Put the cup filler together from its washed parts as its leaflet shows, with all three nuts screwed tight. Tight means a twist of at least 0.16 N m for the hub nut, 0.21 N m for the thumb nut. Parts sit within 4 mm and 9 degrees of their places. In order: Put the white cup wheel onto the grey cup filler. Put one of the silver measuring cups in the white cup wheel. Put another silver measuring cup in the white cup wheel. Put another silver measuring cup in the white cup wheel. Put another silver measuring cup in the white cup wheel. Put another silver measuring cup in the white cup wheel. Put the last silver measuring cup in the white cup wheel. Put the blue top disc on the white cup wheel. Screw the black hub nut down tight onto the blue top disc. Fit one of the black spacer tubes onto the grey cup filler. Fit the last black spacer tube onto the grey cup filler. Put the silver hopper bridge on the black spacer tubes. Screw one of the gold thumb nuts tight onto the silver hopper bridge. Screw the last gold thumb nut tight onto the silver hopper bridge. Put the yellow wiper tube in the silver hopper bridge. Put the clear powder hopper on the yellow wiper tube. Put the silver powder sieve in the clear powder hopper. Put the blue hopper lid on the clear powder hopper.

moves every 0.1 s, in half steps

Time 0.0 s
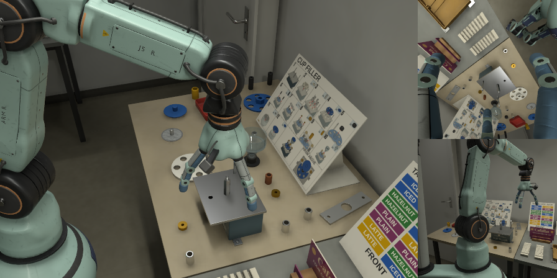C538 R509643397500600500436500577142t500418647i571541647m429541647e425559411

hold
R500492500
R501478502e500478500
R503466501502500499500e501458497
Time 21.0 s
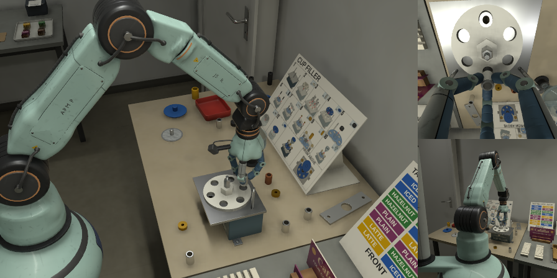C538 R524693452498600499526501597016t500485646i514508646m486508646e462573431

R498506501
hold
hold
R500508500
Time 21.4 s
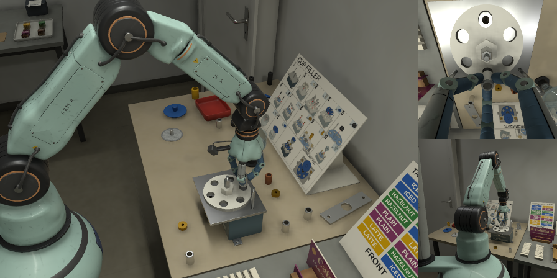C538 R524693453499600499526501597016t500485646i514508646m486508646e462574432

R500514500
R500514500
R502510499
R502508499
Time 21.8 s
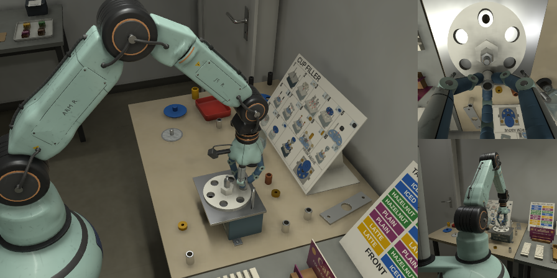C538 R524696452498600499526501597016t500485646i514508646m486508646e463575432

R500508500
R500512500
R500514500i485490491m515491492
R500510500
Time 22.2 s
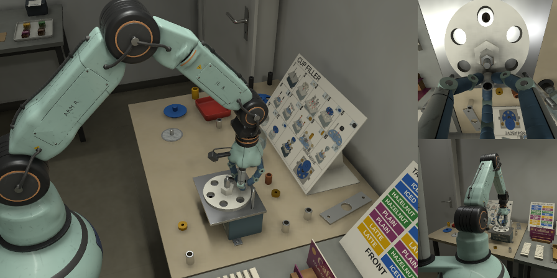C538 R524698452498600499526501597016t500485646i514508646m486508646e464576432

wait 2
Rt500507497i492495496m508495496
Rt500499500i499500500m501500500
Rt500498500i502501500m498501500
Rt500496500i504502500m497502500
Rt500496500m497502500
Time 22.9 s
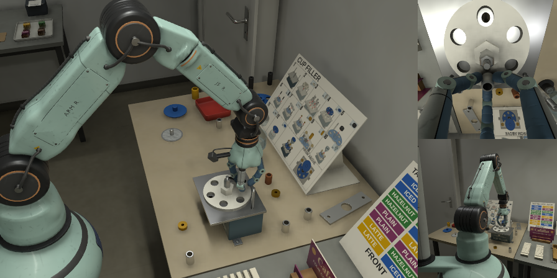C538 R524699452498600499526501597022t500481646i517509646m483509646e464576432

hold
Rt500498500i502501500m498501500
Rt500498500
Ri502501500m499501500
Ri501501501m499501501
Rt500499501
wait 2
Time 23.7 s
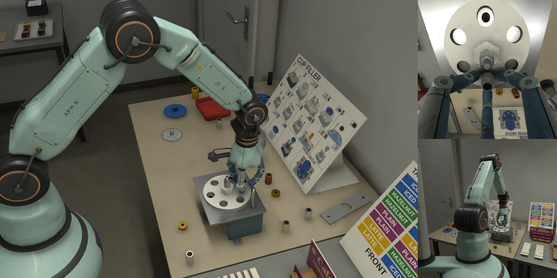C538 R524699452498600499526501597030t500477647i520511647m480512647e464576432

R500484500
R497464502
R492446506500492500500
R482434510500482500500
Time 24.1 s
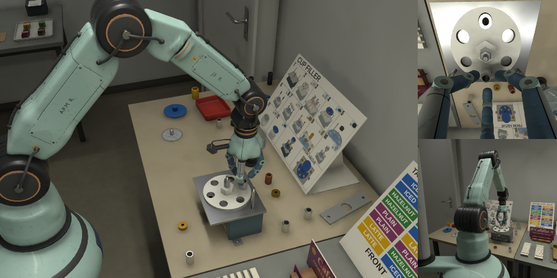C538 R523690453499600499522501598030t500477647i520511647m480512647e461573432

R466426521500474500500
R449432532500468500500
R435468540500466500500
R429508544500468500500
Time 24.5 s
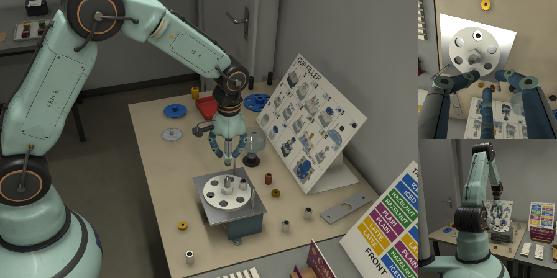C538 R511680460500600499498501600030t500477647i520511647m480512647e449564431

R436534541500472500500
R449544532501474502500
R463542523501480502500
R472532516500486500500
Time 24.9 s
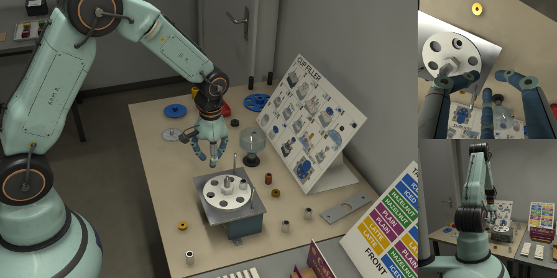C538 R501687466500600499483501598030t500477647i520511647m480512647e447564435

R484520509500492500500
R495506503
R500500500
hold
hold
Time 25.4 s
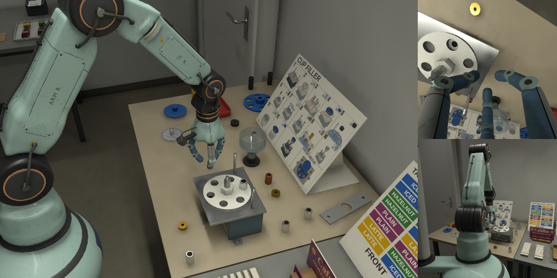C538 R499690468500600499479501598030t500477647i520511647m480512647e447565437

B501502499
B503505497
B506509495
B509512493
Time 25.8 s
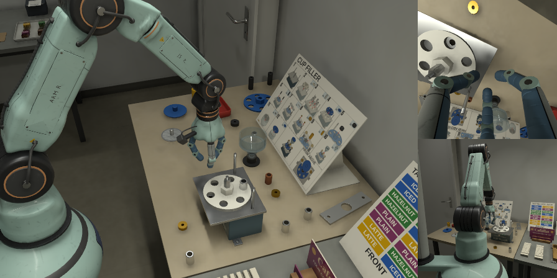C538 R500690470500600500480500598030t500477647i520511647m480512647e447565438

B511515490
B513518488
B515522487
B517525485
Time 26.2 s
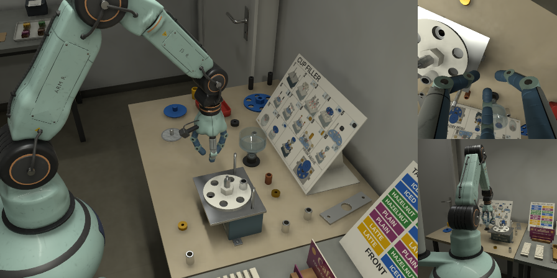C538 R501690476500600500484500599030t500477647i520511647m480512647e447565447

B519527483
B521529482
B522531481
B524534479
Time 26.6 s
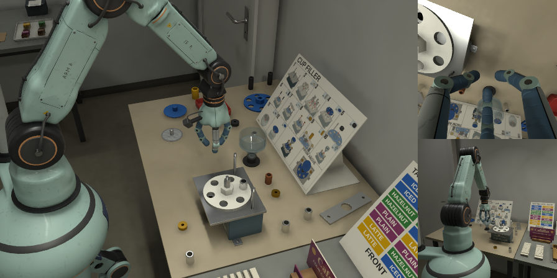C538 R504690487500600500490500599030t500477647i520511647m480512647e448565460

B525535478
B526536478
B526537477
B527538477
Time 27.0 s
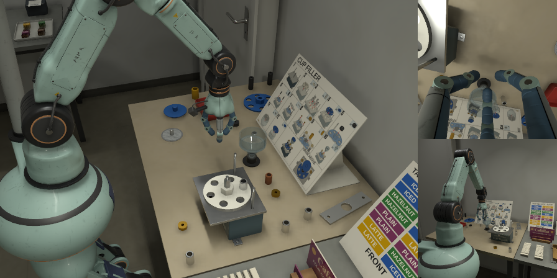C538 R508690499500600499496501600030t500477647i520511647m480512647e451565476

B527538476
B527538476
B527537477
B527537477
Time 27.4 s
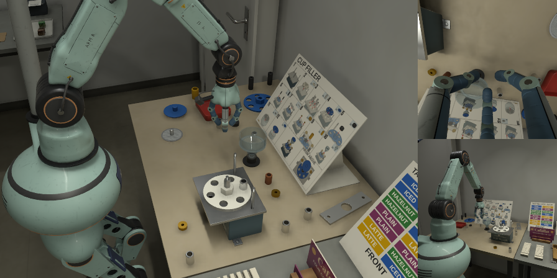C538 R513690512500600499504501600030t500477647i520511647m480512647e455565493

B526536478
B525535479
B523534479
B522531481
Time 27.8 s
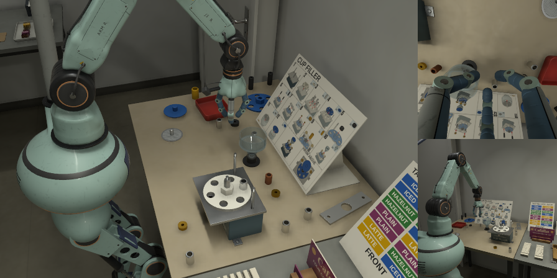C538 R519690523500600499510501599030t500477647i520511647m480512647e459565508

B521529482
B519527483
B517524485
B515521487
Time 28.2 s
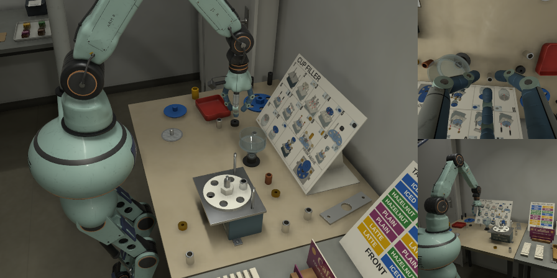C538 R523690532500600499515501599030t500477647i520511647m480512647e463565520

B513518489
B510515491
B508512493
B505508495
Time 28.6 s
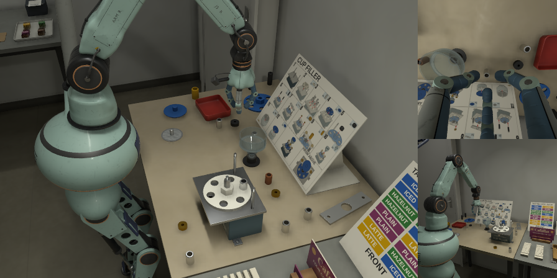C538 R526690536500600499517501598030t500477647i520511647m480512647e466565526

B503504497
hold
hold
hold
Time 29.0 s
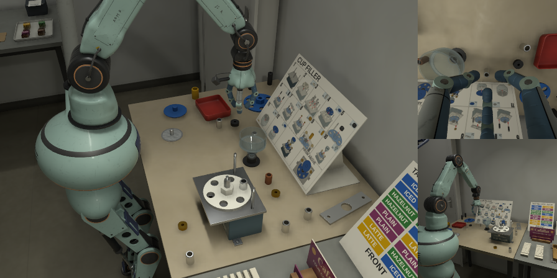C538 R526690536500600500518501598030t500477647i520511647m480512647e466565527

hold
R492510510500494500500t500498500i502501500m498501500
R485520520500488500500
R477532533500482500500
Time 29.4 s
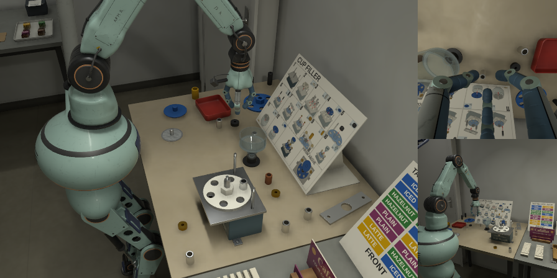C538 R524693539500600499512501599033t500475647i521512647m479512647e467565528

R469540543500476500500
R463548552500470500500
R459552557502468499500
R459552557502468499500
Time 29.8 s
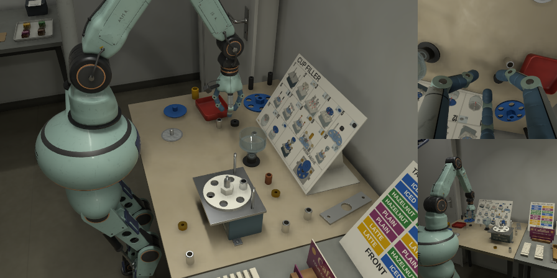C538 R516703550500600499490501599034t500475647i522512647m478513647e469568534

R463550552500470500500
R467544544501474502500
R473538535503480501500
R483532524502488499500
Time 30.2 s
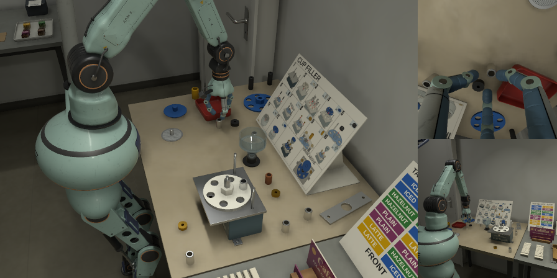C538 R509713559500600500472500596034t500475647i522512647m478513647e472572542

R490526514500494500500
R496514505
hold
hold
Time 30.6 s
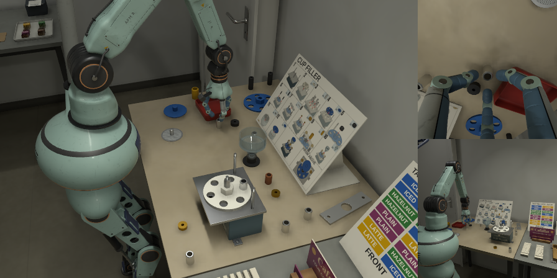C538 R508715560500600500470500595034t500475647i522512647m478513647e473574544

R500500500
R500504500
R501518502
R502530503
R501532502
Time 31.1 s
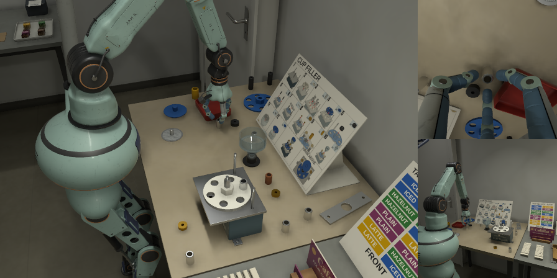C538 R508719561500600500470500596034t500475647i522512647m478513647e475577545

R500528500
R500516500
hold
hold
Rt500507500i494497500m506497500
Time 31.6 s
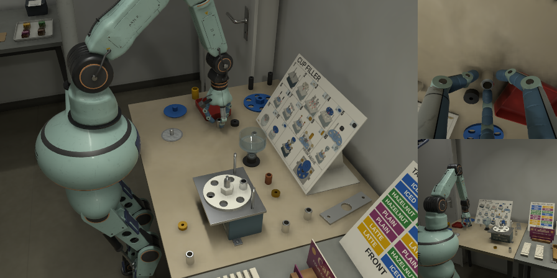C538 R508723561500600500470500596034t500475647i522512647m478513647e478580546

Rt500513500i489494500m511494500
Rt500506499i496497499m504497499
Rt500506498i492495497m508495497
Rt500510495i487492493m513492493
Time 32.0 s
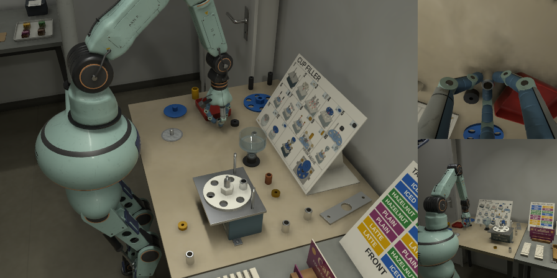C538 R508723561500600500470500596019t500483647i516509647m484509647e478580546

Rt500515493i481490490m519490490
Ri483490490
hold
hold
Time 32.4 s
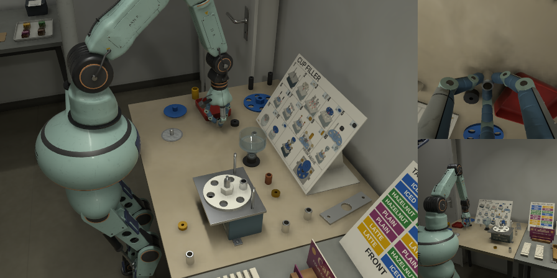C538 R508723561500600500470500596016t500485646i514508646m486508646e478580546

R498486489
R496470476500504500500
R491460455500512500500
R484458434500518500500
